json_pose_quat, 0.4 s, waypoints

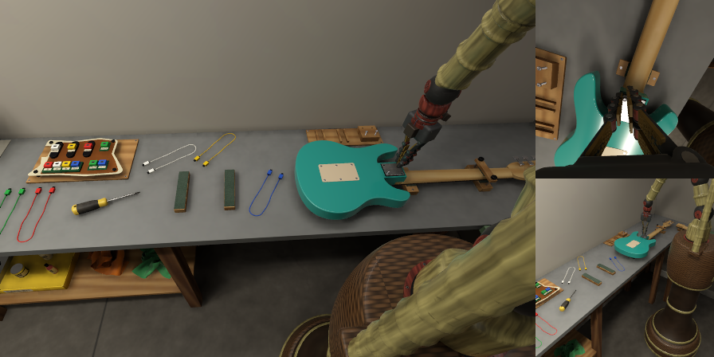R 545 -157 103, 0 0 -100, -94 -35 0, 8. Base. Camera -89 362 832, 62 -7 -78, -7 -100 3
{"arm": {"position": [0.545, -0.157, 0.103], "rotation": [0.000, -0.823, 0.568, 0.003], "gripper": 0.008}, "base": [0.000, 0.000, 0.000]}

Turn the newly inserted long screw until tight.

{"arm": {"position": [0.539, -0.157, 0.102], "rotation": [0.001, -0.454, 0.891, 0.003], "gripper": 0.000}}
